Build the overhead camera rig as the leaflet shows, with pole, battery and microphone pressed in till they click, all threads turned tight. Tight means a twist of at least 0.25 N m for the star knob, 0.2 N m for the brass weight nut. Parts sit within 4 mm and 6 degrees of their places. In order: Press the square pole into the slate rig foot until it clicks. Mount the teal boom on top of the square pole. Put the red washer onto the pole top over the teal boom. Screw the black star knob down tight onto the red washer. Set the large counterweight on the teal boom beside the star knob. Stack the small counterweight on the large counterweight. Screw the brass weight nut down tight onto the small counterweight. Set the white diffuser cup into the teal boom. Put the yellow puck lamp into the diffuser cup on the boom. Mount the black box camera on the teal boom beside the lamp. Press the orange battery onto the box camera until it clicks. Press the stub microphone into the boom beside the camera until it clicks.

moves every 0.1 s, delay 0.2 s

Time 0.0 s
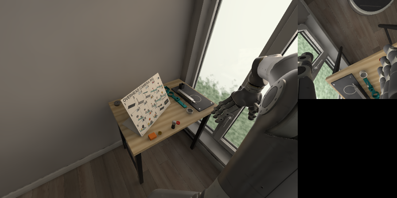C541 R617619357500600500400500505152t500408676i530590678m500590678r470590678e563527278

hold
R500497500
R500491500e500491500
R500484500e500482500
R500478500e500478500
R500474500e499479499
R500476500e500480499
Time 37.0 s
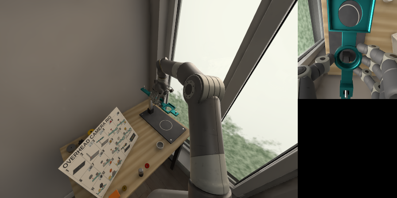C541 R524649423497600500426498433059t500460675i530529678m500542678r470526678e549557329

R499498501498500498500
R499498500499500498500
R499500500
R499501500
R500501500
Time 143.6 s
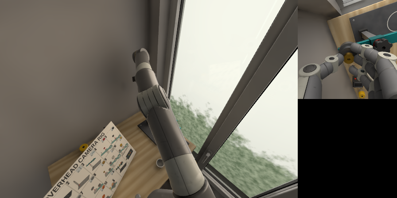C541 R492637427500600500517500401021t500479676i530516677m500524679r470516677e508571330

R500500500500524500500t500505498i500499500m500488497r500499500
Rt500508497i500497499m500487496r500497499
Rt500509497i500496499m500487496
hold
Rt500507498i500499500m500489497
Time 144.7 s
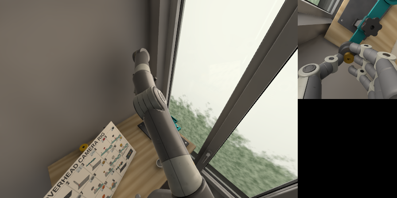C541 R492637427500600500473500404023t500479676i530514677m500525680r470514677e507572330

R499499500500449500500i500510501m500505499r500510501
R499500499500447501500i500508501m500501499r500508501
R498500499501446500500m500497499
R499499498502446499500i500502501
R499499497503445499500r500501500
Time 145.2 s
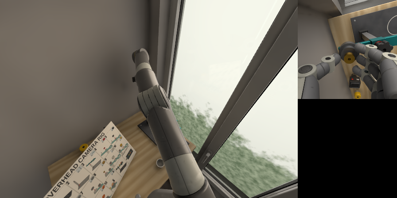C541 R492637427500600500552500415036t500472676i530525678m500531679r470525678e510571330

R500500497504444499500i500501500
R501500497505445499500e514478489
R501499497506446500500
R501499498505448501500
R501500498502451501500
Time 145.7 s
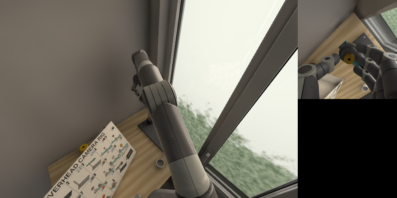C541 R491637426499600506600500504034t500471676i530527678m500528678r470527678e515562326

R502500500501453501500
R502500500500453500500
R502499500499453498500
R501500500498454496500
R501501500499453495500
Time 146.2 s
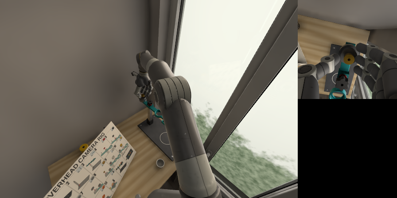C541 R492637425491599505547500588034t500471676i530527678m500528678r470527678e524560328

R501500500500452495500
R501499500500450496500
R501501501501449496500
R502501501501450498500
R502499500500450499500
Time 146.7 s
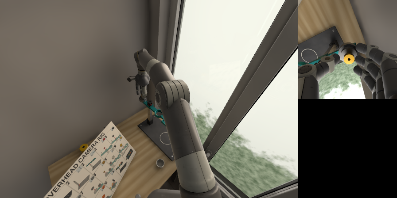C541 R493637425498600500457500591034t500471676i530527678m500528678r470527678e525565332

R501500501500450500500
R500501502500451500500
R500500502501451500500
R500499501501451500500
R501499501500452500500
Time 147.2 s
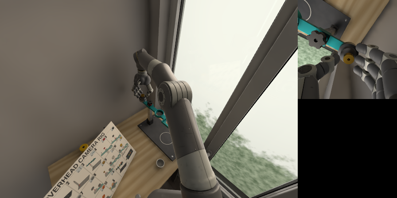C541 R493637426500600500404500527034t500471676i530527678m500528678r470527678e528566333

R500500502500452500500
R499500502500452500500
R499500501500459500500
R499500501500468500500
R500500501500481500500
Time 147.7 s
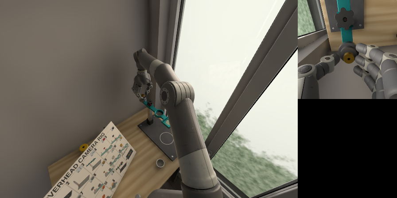C541 R493637427500600500421500439034t500471676i530527678m500528678r470527678e530567335

R500500500500493500500
R500500499
hold
Rt500503500i500498500m500498500r500498500
Rt500505500i500490500m500489500r500490500
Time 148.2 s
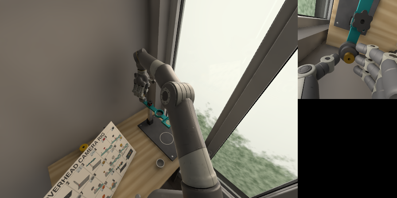C541 R493637427500600500444500417034t500471676i530527678m500528678r470527678e531568336

Rt500505500i500495500
Rt500505500i500495500m500501500r500496500
R501500501500501500500t500505500i500496500m500502499r500497500
R502500501500510500500t500501500i500499500m500497499r500500501
R501500500500522500500t500505498i500498499m500492499r500497499
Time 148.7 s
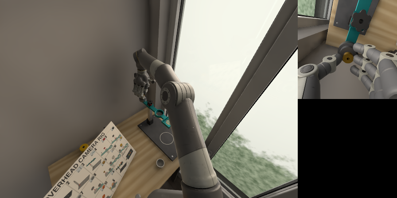C541 R493637427500600500444500417025t500476676i530521678m500525679r470519678e531568336

R500499499500534500500t500511496i500495498m500488498r500494498
R501500499500543499500t500517493i500492497m500486496r500491496
R501500499500547499500
R501500498500549500500t500515494i500494498m500484495r500494498
R500500498500549500500m500483495
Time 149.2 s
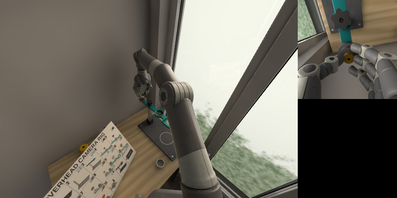C541 R493637426500600500408500462020t500481674i530514676m500524679r470512676e529567335

R499500498500548500500m500482495
R499501498500548500500r500498500
R498501498500549500500i500499500
R498501499500550500500t500511496r500500501
R498501499499551501500t500510497i500501501
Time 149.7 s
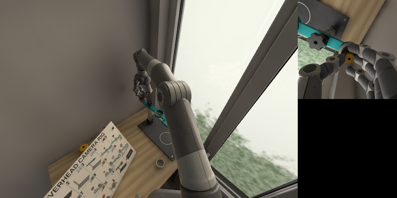C541 R493637426500600500420500560019t500483674i530510675m500525679r470507674e526565333

R498501499499551503500t500509497m500485496r500502501
R498501500499550504500t500508497i500502501m500486496
R498501499499549505500t500506498i500503501m500487496r500503501
R498501500500548505500t500504498i500504501m500488496r500503501
R498501500501547504500t500503499m500489497r500503501
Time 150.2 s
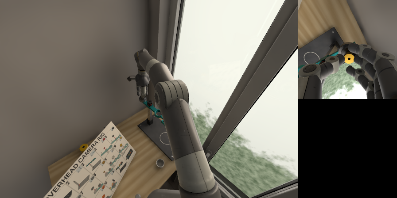C541 R492637425495600500503500600020t500482675i530511676m500525680r470509676e524563331

R498501500502547504500m500488496
R498501500501547502500t500507498i500499500m500487496r500500501
R498501500500547501500t500511496i500497499m500485495r500498499
R497501501499548499500r500497499
R497500501497550498500t500510497
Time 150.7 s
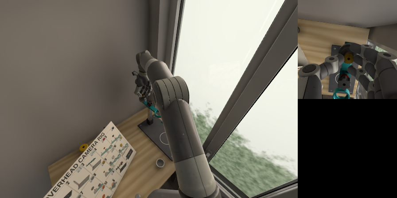C541 R492637425493599507575501566020t500481675i530513676m500524679r470512677e522558326

R498501503496552499500t500507497i500500501m500486496r500499500
R499501503495554500500t500506498i500501501m500486496r500501500
R500501503495556501500t500504499i500502501m500487496r500502501
R500501503496556501500t500503499r500503501
R501501502497555501500t500502500i500502501m500488497
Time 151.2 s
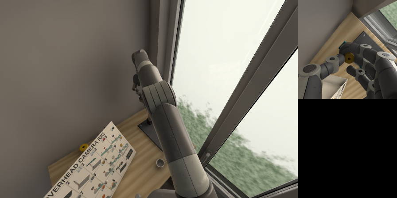C541 R491637426500600503593501463020t500482675i530512676m500525679r470510676e512566328

R501501501498554501500
R501501501499553501500
R501501501500553500500t500502499i500502500m500489497r500502500
R502501501500551500500t500501499m500490497
R501501500500542500500m500491498r500502501
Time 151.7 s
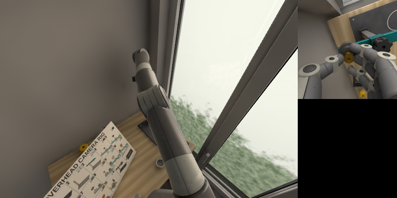C541 R492637427499600500525500403021t500480676i530514677m500524680r470512677e510571330

R501501500500529500500m500490497
R501501501500515500500t500506499i500499500m500488497r500499500
R500501501t500511497i500496499m500486496r500496499
Rt500513495i500495498m500485495r500494498
Rt500511496i500496499r500496499
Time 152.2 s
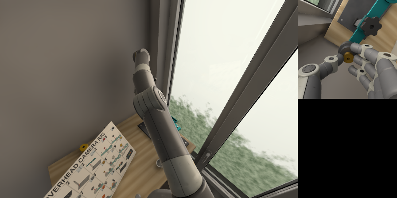C541 R492637427499600500469500405020t500480675i530515677m500524680r470514677e507572329

Rt500506498i500499500m500490497r500499500
R500501500t500501500i500502501m500497500r500502501
R500501500500497500500t500498500i500503501m500501500r500504501
R500501500500487500500t500497500i500505501m500502500r500505501
R499501500500474500500t500496500i500505500m500503499r500506500
R499500500500461499500t500495500i500507500m500504499r500507500
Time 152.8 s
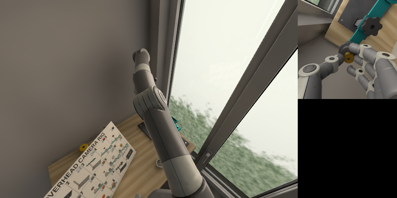C541 R492637427499600500473500404023t500480676i530513677m500526680r470512677e507572329

R499499500500451500500t500491500i500511501m500505499r500512501
R499500500500448500500t500493500i500510501m500502499r500511501
R499500499500447500500m500499499
R498499498501446499500
R499499498502445499500r500502500
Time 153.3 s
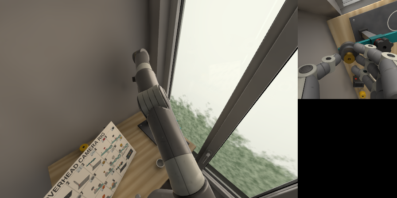C541 R492638427500600500553500416035t500471676i530525678m500530679r470525678e511570330

R500500497504444499500i500501500
R501500497506444499500m500499500
R500499497506446500500
R501499498505447501500
R502500499503449501500
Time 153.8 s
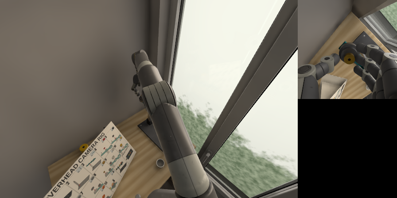C541 R491638426499600507600501506035t500470676i530527678m500528678r470528678e516560325

R502500498502452500500
R501500499500454500500
R502499500499454499500
R502500501498454497500
R501500500499453496500
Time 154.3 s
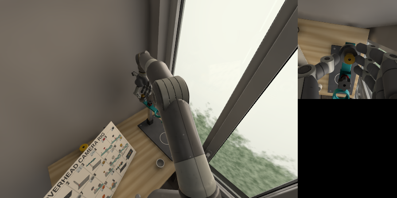C541 R492637425492599507561500579035t500470676i530527678m500528678r470528678e523558326

R500500500499452495500
R502500500500451495500
R502501501501450496500
R501500501501449497500
R501500500501449499500
